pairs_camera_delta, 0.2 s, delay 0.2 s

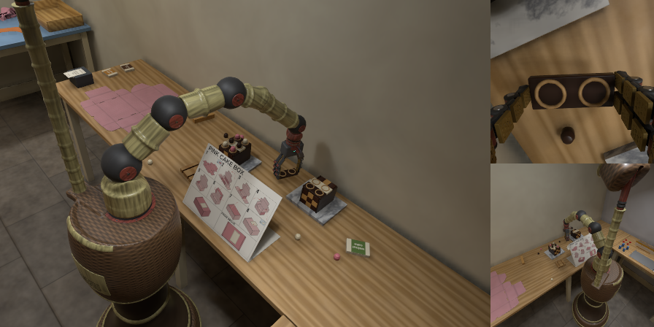R 200 42 1752, -7 76 65, -92 20 -34, 101. Base. Camera 1222, 7 -76 -65

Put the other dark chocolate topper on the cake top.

position x=+6 y=-65 z=-55 rotation rx=-0.2 ry=-0.2 rz=+0.2 grip=-4 | base forward=+0 left=+0 turn_left=+0.0
